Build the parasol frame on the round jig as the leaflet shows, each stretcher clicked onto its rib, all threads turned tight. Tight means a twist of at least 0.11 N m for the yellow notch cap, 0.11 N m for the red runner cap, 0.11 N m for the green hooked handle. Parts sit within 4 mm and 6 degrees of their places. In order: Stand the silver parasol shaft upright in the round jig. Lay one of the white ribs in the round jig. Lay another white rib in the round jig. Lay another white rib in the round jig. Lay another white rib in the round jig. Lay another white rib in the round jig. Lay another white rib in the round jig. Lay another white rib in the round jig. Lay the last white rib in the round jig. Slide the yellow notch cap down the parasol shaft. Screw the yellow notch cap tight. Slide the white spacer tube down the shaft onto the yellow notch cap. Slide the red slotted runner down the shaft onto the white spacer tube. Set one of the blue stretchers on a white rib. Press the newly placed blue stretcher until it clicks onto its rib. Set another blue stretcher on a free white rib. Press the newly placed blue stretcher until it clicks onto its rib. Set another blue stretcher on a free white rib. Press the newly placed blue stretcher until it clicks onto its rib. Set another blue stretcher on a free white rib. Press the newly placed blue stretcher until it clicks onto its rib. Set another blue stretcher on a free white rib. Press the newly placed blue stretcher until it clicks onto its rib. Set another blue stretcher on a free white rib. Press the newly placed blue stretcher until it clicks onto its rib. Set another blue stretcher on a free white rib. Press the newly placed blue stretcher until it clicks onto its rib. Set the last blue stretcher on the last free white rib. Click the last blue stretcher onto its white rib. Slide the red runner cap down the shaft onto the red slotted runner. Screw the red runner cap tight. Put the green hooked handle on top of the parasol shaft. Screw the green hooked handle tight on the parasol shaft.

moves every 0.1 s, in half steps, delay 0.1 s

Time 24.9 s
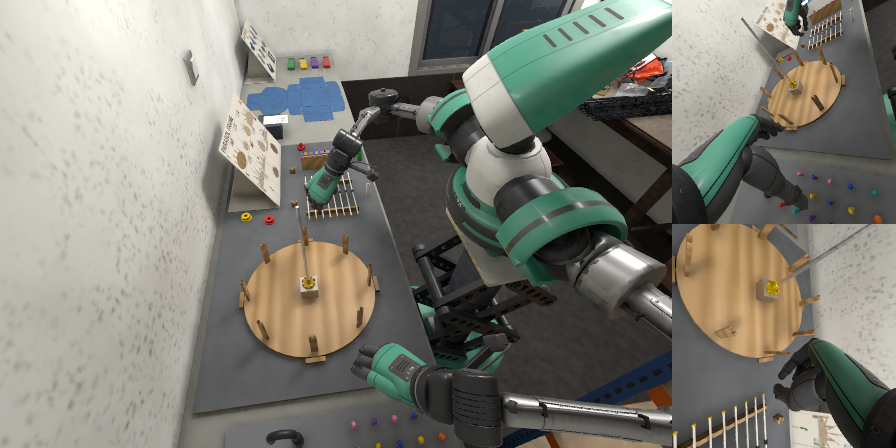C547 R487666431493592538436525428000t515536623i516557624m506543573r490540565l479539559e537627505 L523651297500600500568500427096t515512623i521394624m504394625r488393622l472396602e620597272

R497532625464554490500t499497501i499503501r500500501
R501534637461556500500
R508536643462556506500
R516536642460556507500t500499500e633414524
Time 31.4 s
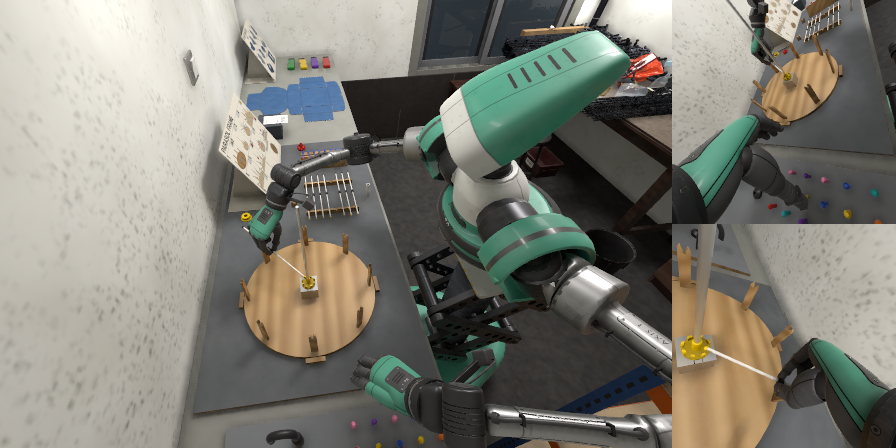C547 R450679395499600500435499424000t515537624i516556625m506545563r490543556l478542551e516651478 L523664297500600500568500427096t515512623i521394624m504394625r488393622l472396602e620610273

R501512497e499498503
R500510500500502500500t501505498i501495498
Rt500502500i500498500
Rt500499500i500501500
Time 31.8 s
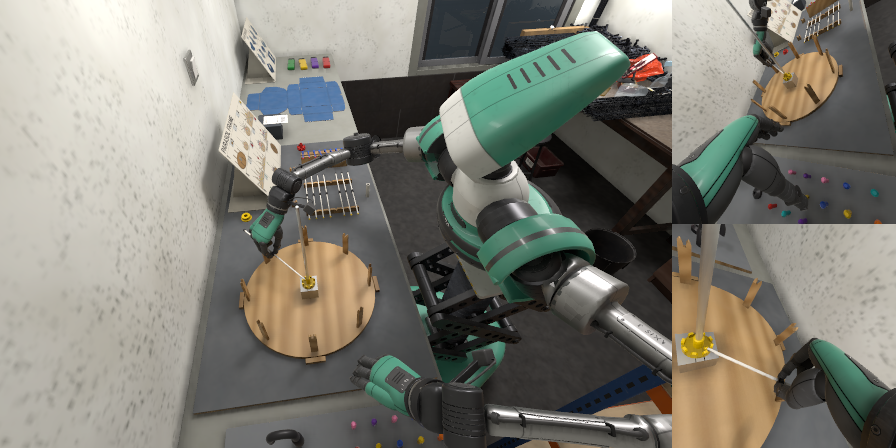C547 R450681394499600500435499424000t515537624i516556625m506545563r490543556l478542551e516652478 L523664297500600500568500427096t515512623i521394624m504394625r488393622l472396602e620610273

Rt500499500i500501500
R500502500t500498500i500502500
Rt500497500i499502500
Ri499503500
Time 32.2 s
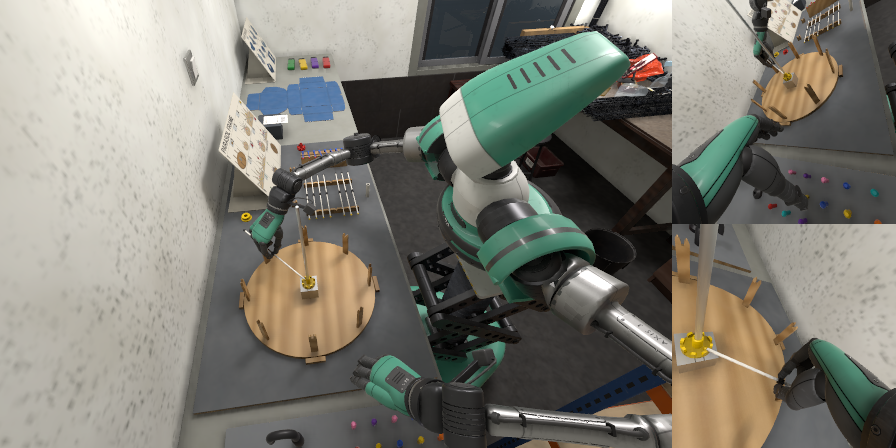C547 R450682394499600500434499424002t515535624i516558625m506545563r490543556l478542551e516652479 L523664297500600500568500427096t515512623i521394624m504394625r488393622l472396602e620610273

Rt500497500m500498503r500498504l500500502
Ri500502500m500499504r500499503l500499503
Ri500502500m500499508r500498507l501498506
Rr500499504
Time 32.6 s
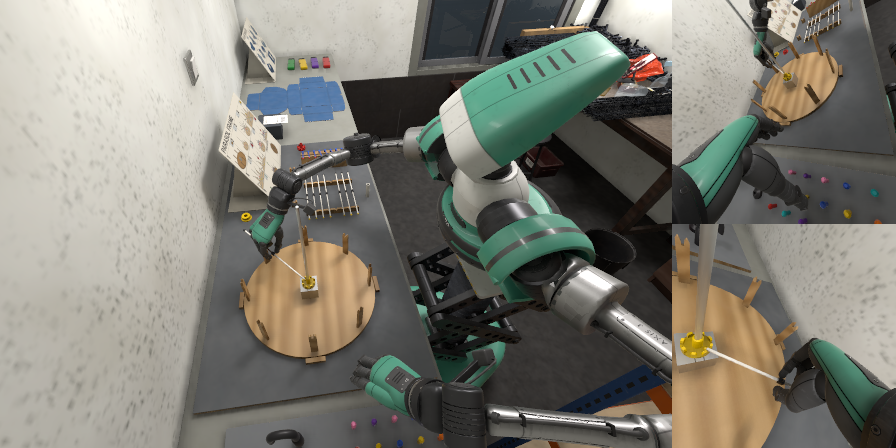C547 R450682394499600500434499424005t515532624i516561625m507544566r490542559l478541553e516652478 L523664297500600500568500427096t515512623i521394624m504394625r488393622l472396602e620610273

Rm500501504r500500504l500500503
Rm500500502r500500502l500500502
Rm500500502r500500502l500500502
hold
R501498502m500500502r500499501
R501488504r500499501
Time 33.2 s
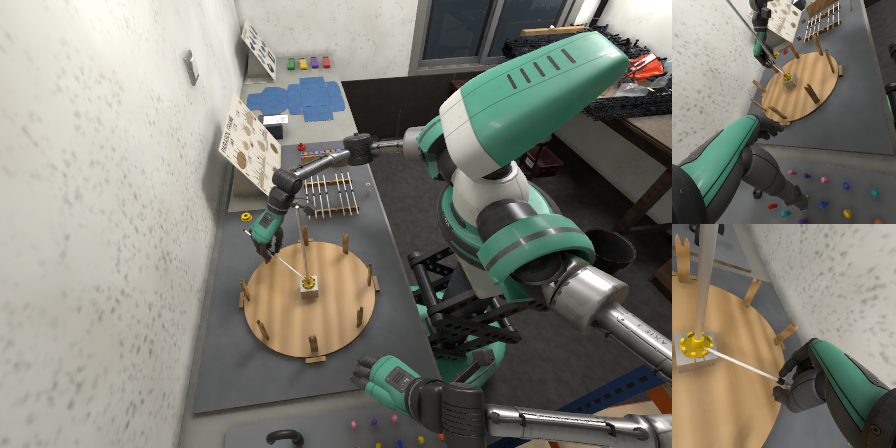C547 R450682394499600500435499424006t515532624i516562625m507543573r490541565l478540559e516652478 L523664297500600500568500427096t515512623i521394624m504394625r488393622l472396602e620610273

R505474509502502499500t501501500i500498500r500499501
R514458531504510499500t501503499i500497499m499500500
R525448555508516499500t500501500i500499500l500499501
R538452582515522501500t500502500i500498500l500499500
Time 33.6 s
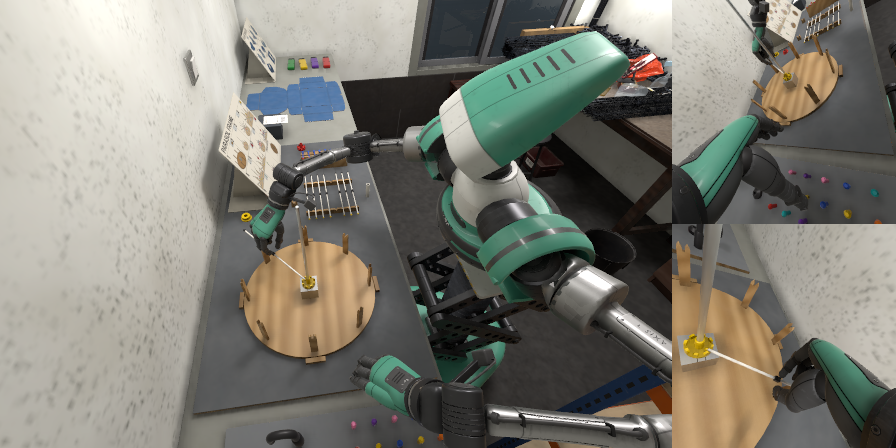C547 R452677397499600502432501426004t515533624i516561625m506543574r490540566l479540559e516650481 L523664297500600500568500427096t515512623i521394624m504394625r488393622l472396602e620610273

R548466602523524500500t501506499i501495499m500500497r500501498l501500498
R550484614526526496500t500499500i500500501m501500500r500501500l501500500
R551496617526526496500m500500501r500500501
R552510619521526494500i499503501l500500501e559474570
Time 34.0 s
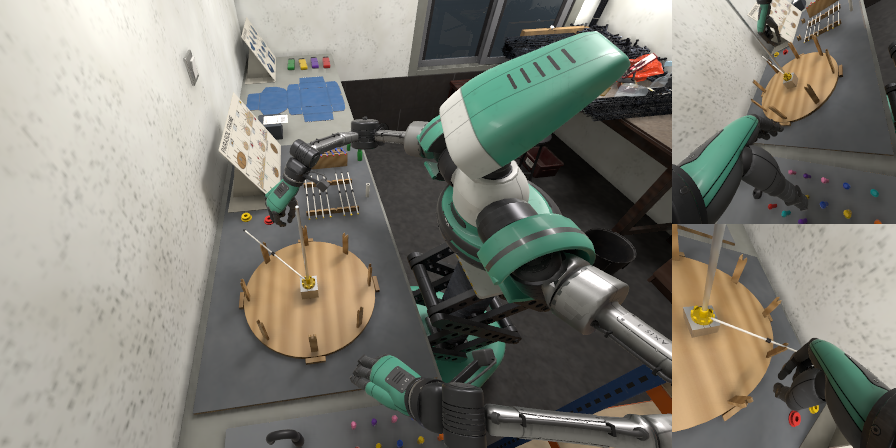C547 R461669418501599516421510440000t516537623i516557625m506543573r490541565l479539558e523644493 L523664297500600500568500427096t515512623i521394624m504394625r488393622l472396602e620610273

R550520620512528493500t500499501
R549526623499530496500
R549534623487530499500
R549538623475530503500
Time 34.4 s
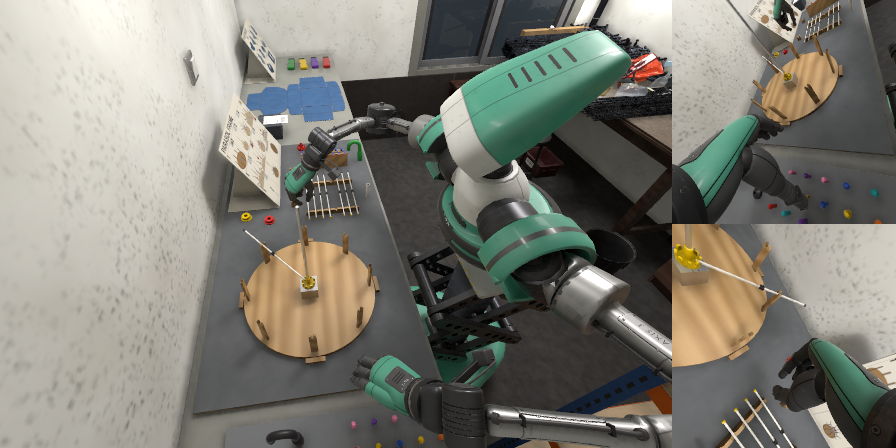C547 R472673443507597523411516458004t515533625i516560626m506543574r490540566l479539559e539639510 L523664297500600500568500427096t515512623i521394624m504394625r488393622l472396602e620610273

R548546619471530507500
R544554616469530510500e646402528
R541560606471526509500
R531558587479520508500 L500500500
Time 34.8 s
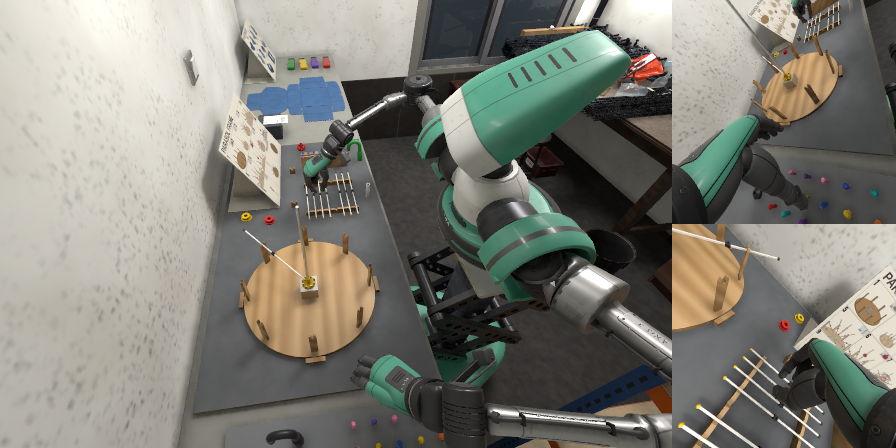C547 R482683467506600501403506476004t515533625i516560626m506543574r490540566l479539559e571621522 L523664297500600500568500427096t515512623i521394624m504394625r488393622l472396602e620610273

R520550563487512505500
R508532533494506502500
hold
R500500500
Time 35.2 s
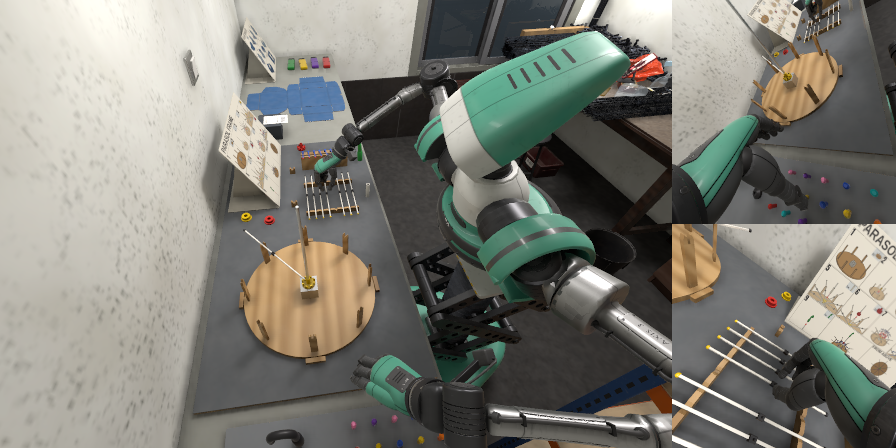C547 R487694480501599490401500486004t515533625i516560626m506543574r490540566l479539559e582613521 L523664297500600500568500427096t515512623i521394624m504394625r488393622l472396602e620610273

hold
R500500500
R500506500
R501512497
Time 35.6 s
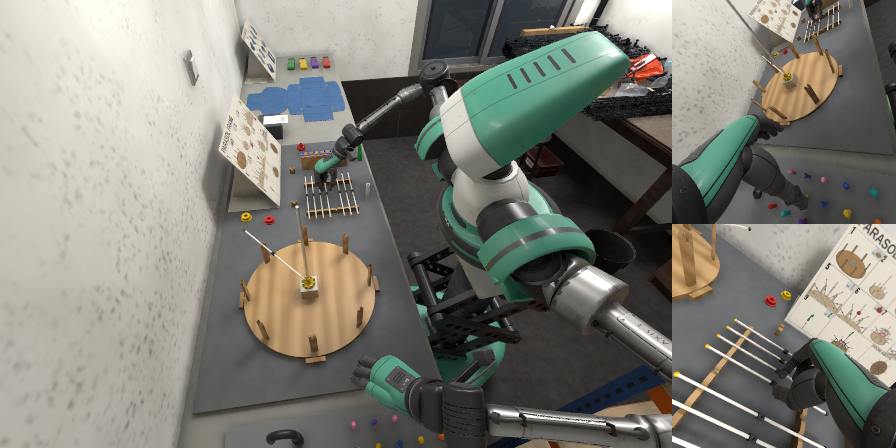C547 R487694481501599490401500486004t515533625i515560626m506543574r490540566l479539559e581613521 L523664297500600500568500427096t515512623i521394624m504394625r488393622l472396602e620610273

R500516496
R500518496
R501516497
R499510498t500504500i501496500
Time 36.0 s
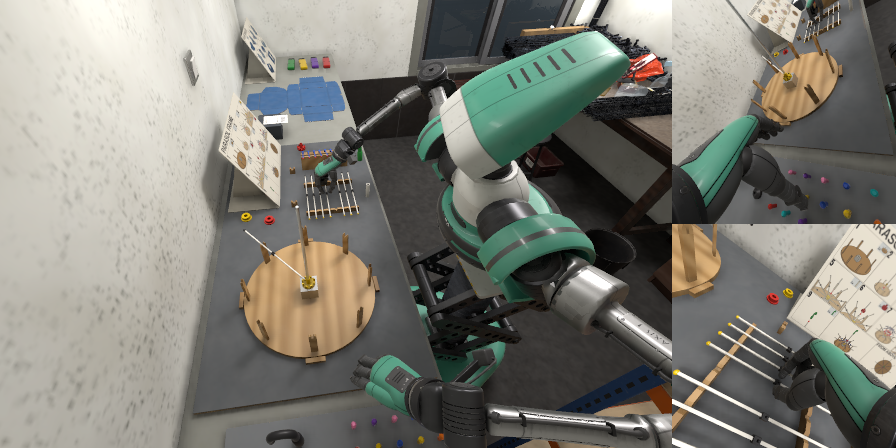C547 R487697480501599490401500486004t515533625i515560626m506543574r490540566l479539559e580614521 L523664297500600500568500427096t515512623i521394624m504394625r488393622l472396602e620610273

R500504500t500506500i501494500
R500502500t500506500i501494500
Rt500503500
Rt500505498i501494498m500500499r500500499
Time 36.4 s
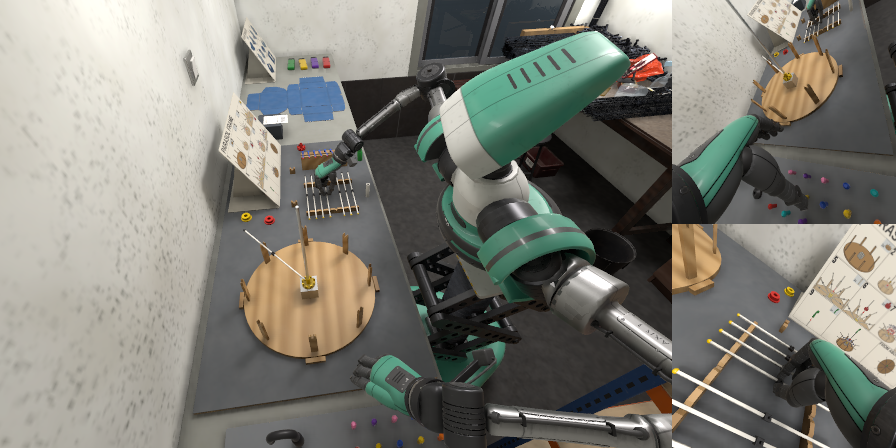C547 R487699480501600490401500486000t515537625i516557626m506543574r490540566l479539559e579615521 L523664297500600500568500427096t515512623i521394624m504394625r488393622l472396602e620610273

Rt501510496i502490496m500500497r500500497l500500497
R500498500i501491496l501500497
R499488498t501511497i501490497m500500497r500500497
R497474493503496501500m501500497r500500497l501501497
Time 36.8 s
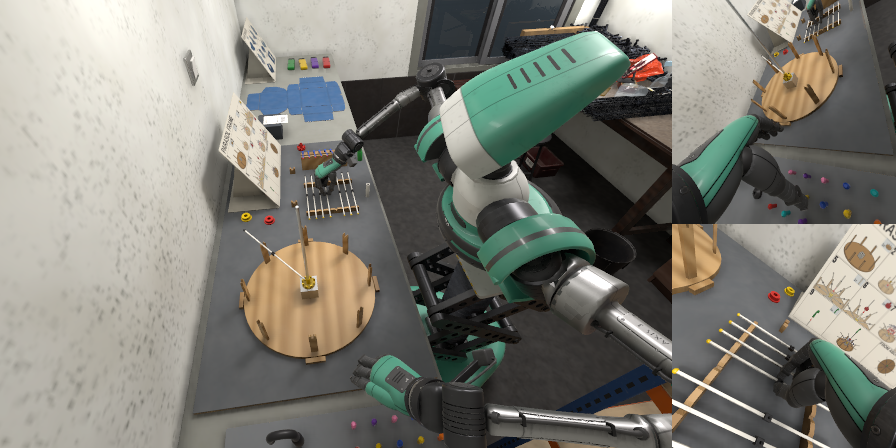C547 R487699480501600490401500486000t515537624i517556626m506543572r490540564l479539557e579615521 L523664297500600500568500427096t515512623i521394624m504394625r488393622l472396602e620610273

R489456476503486501500m501500497
R479442457503478501500i502489496m500500497r500500497l500500498
R469436435503468501500m500500497r500500497l500500498
R460438419505460502500
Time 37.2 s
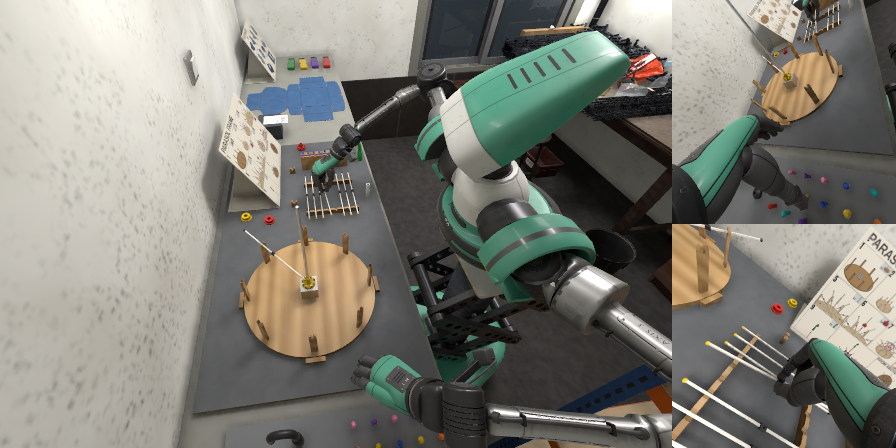C547 R484690475501600492403499478000t515538625i516556626m507544568r491540561l479540554e579615521 L523664297500600500568500427096t515512623i521394624m504394625r488393622l472396602e620610273

R455444410505458502500m500500497r499501498l500501498
R455450404503458503500
R456458401501458504500
R453462400502458506500m500501498r500501499l500501499
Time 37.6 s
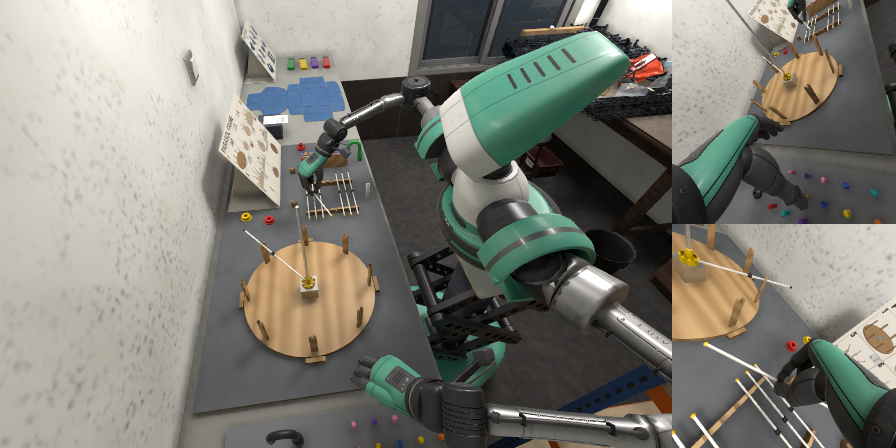C547 R475678457502600496414499450000t515538625i516556626m506544565r490541558l479541552e564626521 L523664297500600500568500427096t515512623i521394624m504394625r488393622l472396602e620610273

R454470398502458506500e393556451
R454474396504458505500e395544439
R455480393504456505500r500501499
R455484393502456506500
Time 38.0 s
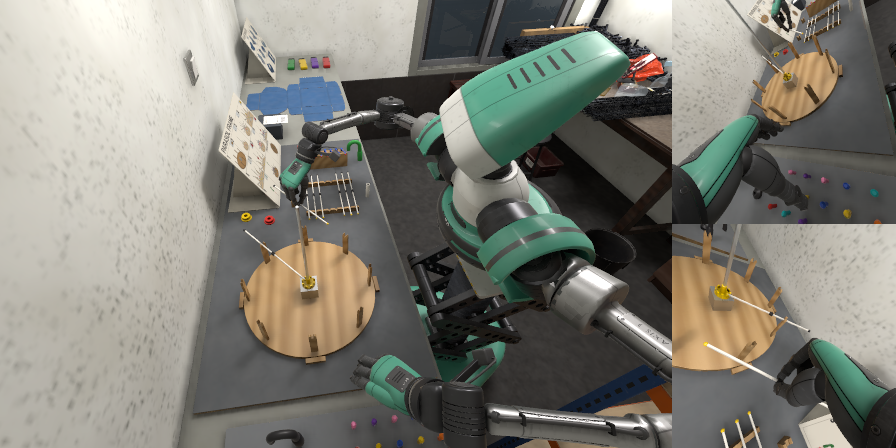C547 R465671435499600499434499425000t515538625i516556626m506545563r490541557l478542551e541639511 L523664297500600500568500427096t515512623i521394624m504394625r488393622l472396602e620610273

R457490392502458506500
R457492392503458507500
R458496392503458507500
R460500391500458506500
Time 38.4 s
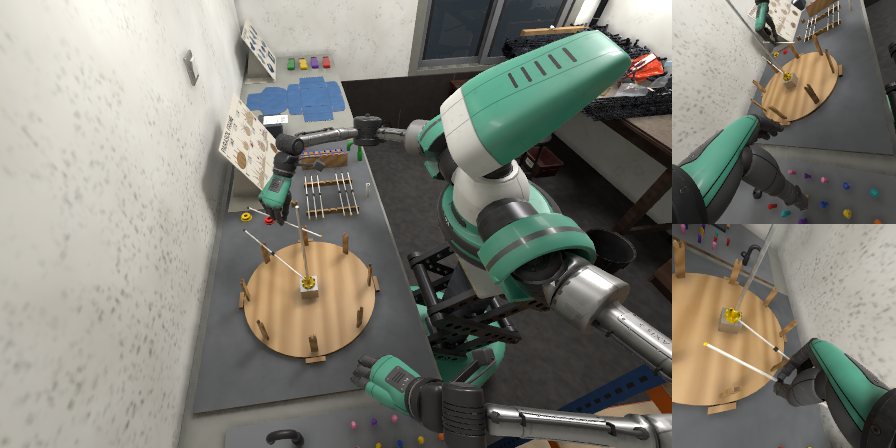C547 R455669413496600500461499408000t515538625i516556626m507545563r490542556l478542551e522644492 L523664297500600500568500427096t515512623i521394624m504394625r488393622l472396602e620610273

R462506390500458506500e445490390
R465512391501460508500
R467518393501462508500
R473524397500466506500
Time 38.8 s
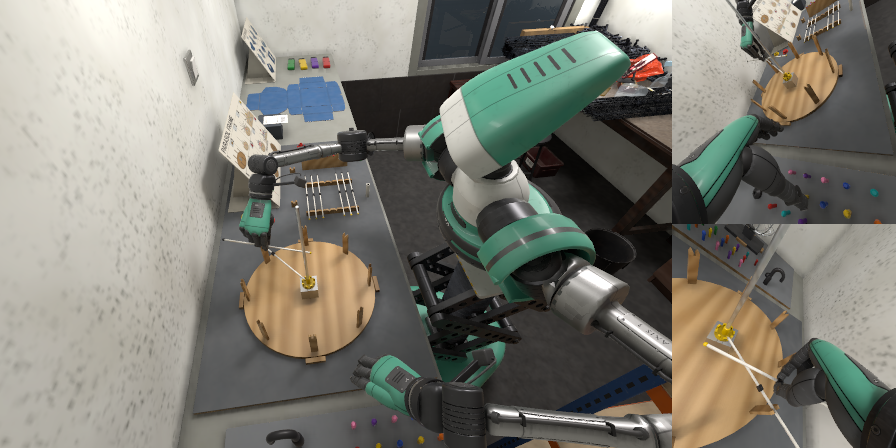C547 R447670389492600500491499400000t515538625i516556626m507545563r490542556l478542551e509643468 L523664297500600500568500427096t515512623i521394624m504394625r488393622l472396602e620610273

R482526413500478504500
R488524436500488504500
R493514466
hold
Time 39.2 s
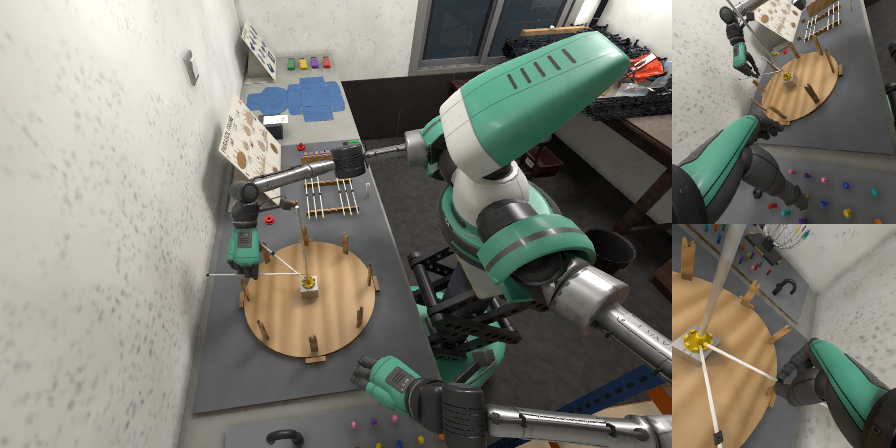C547 R442675370490599499510500400000t515538625i516556626m507545563r490542556l478542551e507640445 L523664297500600500568500427096t515512623i521394624m504394625r488393622l472396602e620610273

hold
hold
R503504501498500501500
R505508502496500501500
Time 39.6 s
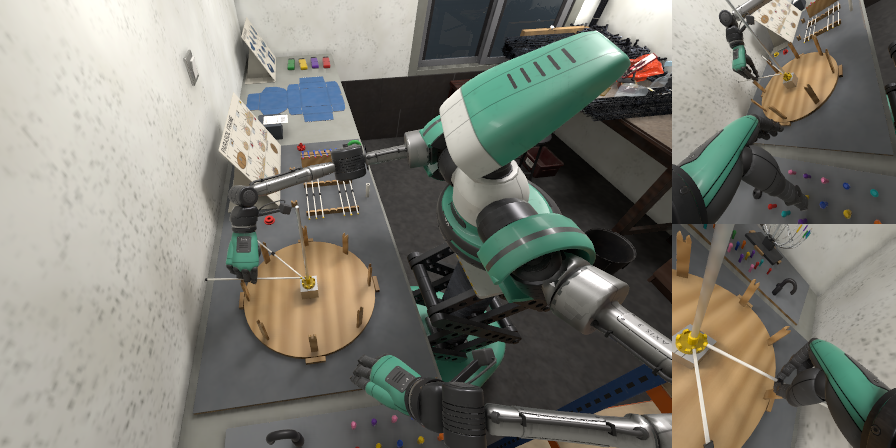C547 R442676369489599499510500401000t515538625i516556626m507545563r490542556l478542551e507640444 L523664297500600500568500427096t515512623i521394624m504394625r488393622l472396602e620610273

R508510503496502500500
R508510503
R507514502
R504514500498500501500
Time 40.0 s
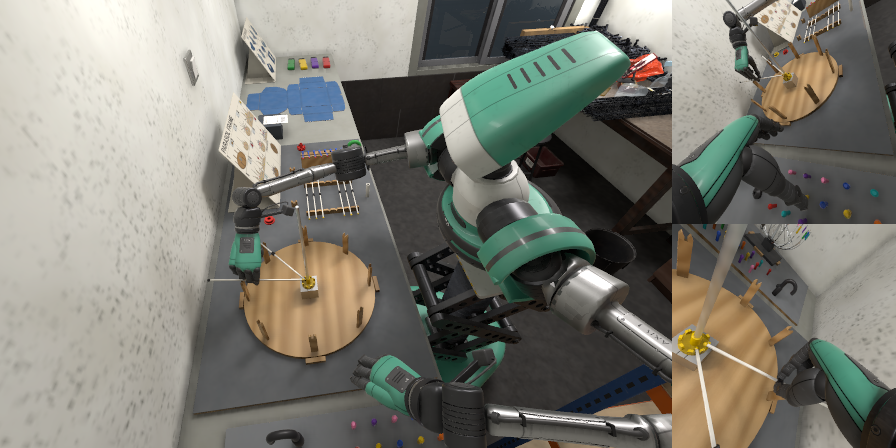C547 R443678369489599496509497400000t515538625i516556626m507545563r490542556l478542551e507643447 L523664297500600500568500427096t515512623i521394624m504394625r488393622l472396602e620610273

R500512500
R500510500t502508498i501492498r500501499
R500506500t500503499i500497499r500501500
Rt500499500i500501500r500499500
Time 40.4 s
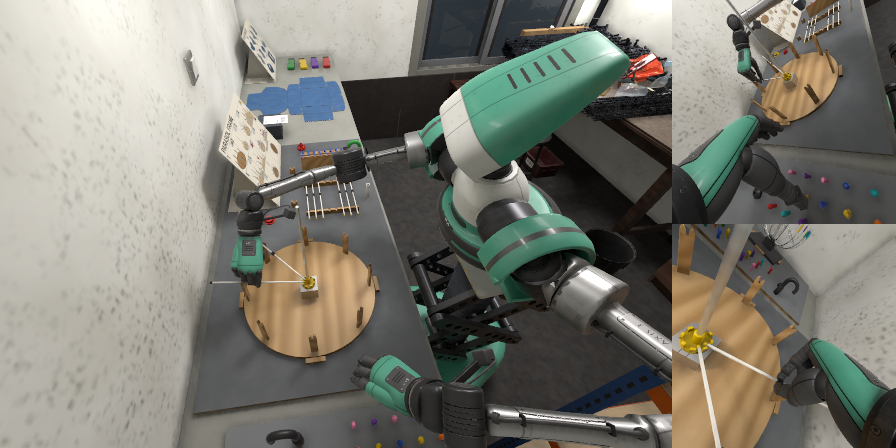C547 R444681369488599495509497400000t515538625i516556626m507545563r490542556l478542551e507645448 L523664297500600500568500427096t515512623i521394624m504394625r488393622l472396602e620610273

Rt500499500r500499500
Rt500498500i500502500
Rt500498500i500502500
Rt500495499i499505499m500500502r500500502l500499501
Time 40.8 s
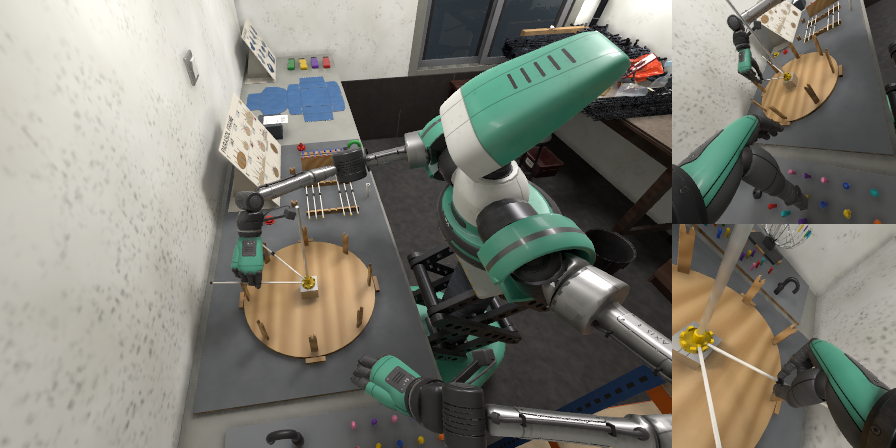C547 R444681369488599496509497400001t515535625i516558626m507545563r490542556l478542551e507645448 L523664297500600500568500427096t515512623i521394624m504394625r488393622l472396602e620610273

Rm500498504r500499504l501498503
Rm500499507l500498505
Rt500499500m500500504r500499506
Rm500500502
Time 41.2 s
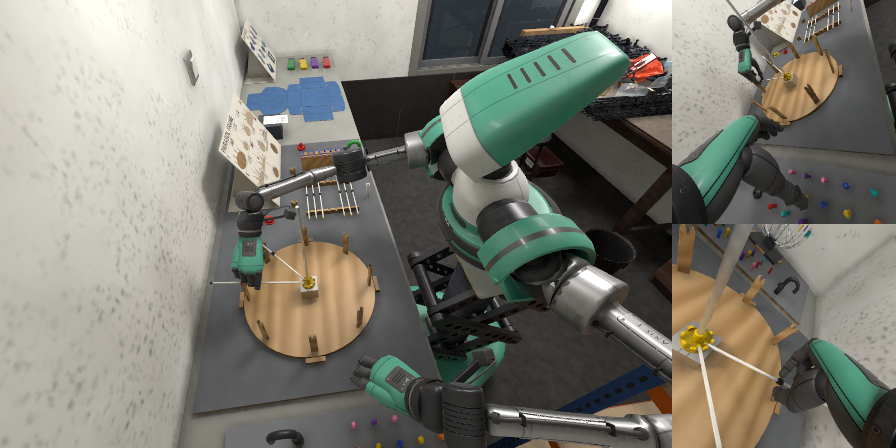C547 R444681369488599496509497400007t515531624i515562625m507543569r490541560l478539555e507645448 L523664297500600500568500427096t515512623i521394624m504394625r488393622l472396602e620610273

Rm500500502r500500504l501500502
hold
Rm500500502r500500502l500500502
Rm500500502l500500502
Rm500500502
R503490503500502500500m499500502
